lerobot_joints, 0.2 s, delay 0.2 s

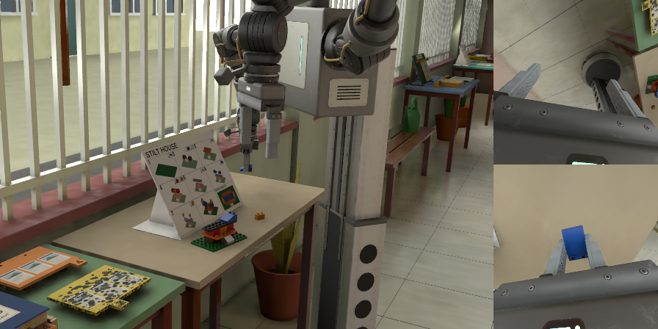R joints -19 87 -95 90 24 -3 -62, -45 -654 89, 0 0 -100, -48 -88 0, 30. L joints -29 128 20 115 -62 23 138, 426 468 466, 0 0 -100, 0 -100 0, 110. Torso joints 928. Base. Camera 894 1481 725, -39 -88 -26, -92 39 4
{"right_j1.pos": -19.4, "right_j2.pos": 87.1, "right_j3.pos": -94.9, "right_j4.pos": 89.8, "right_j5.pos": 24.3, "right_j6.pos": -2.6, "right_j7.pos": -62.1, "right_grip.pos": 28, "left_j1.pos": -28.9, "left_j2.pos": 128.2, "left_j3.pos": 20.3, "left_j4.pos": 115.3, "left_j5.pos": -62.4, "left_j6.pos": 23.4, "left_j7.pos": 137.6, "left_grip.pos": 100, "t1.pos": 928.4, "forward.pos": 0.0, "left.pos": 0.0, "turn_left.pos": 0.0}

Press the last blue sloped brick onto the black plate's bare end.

{"right_j1.pos": -19.3, "right_j2.pos": 88.3, "right_j3.pos": -93.5, "right_j4.pos": 107.0, "right_j5.pos": 23.7, "right_j6.pos": -17.1, "right_j7.pos": -51.0, "right_grip.pos": 0, "left_j1.pos": -28.9, "left_j2.pos": 128.2, "left_j3.pos": 20.3, "left_j4.pos": 115.4, "left_j5.pos": -62.4, "left_j6.pos": 23.4, "left_j7.pos": 137.6, "left_grip.pos": 100, "t1.pos": 928.4, "forward.pos": 0.0, "left.pos": 0.0, "turn_left.pos": 0.0}
